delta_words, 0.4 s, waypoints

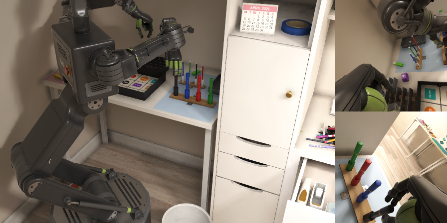R 38 865 1672, 0 100 -1, 17 -1 -98, 22, tips 14 28 124, 24 65 126, 6 65 125, -10 41 65, -22 39 59. L -115 760 1862, 0 100 0, -98 0 -17, 8, tips 15 -30 124, 15 -63 125, 6 -44 75, -10 -40 66, -22 -39 59. Base. Camera 1006, 0 55 84, 100 0 0

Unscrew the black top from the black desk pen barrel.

R away 1 cw 56 close 1t500500500i500500500m500500500r500499501l500500500 L right 0 open 1t499500500i499499500m500499499r500500499l500500500 B500500500
